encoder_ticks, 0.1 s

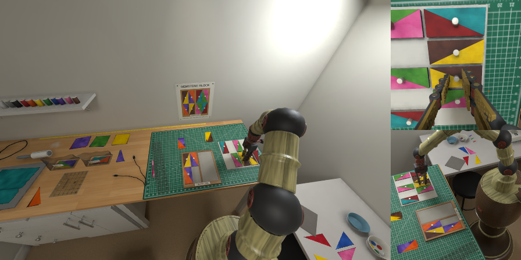R joints 38 21 34 84 0 41 -119, 495 -368 37, -1 0 -100, -99 15 1, 28. Torso joints 266. Base. Camera 56 162 863, 69 -22 -69, -30 -95 0
2484,2288,2432,3003,2045,2520,691,28,266,0,0,2048

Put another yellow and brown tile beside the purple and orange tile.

2484,2288,2432,3003,2045,2520,691,0,266,0,0,2048
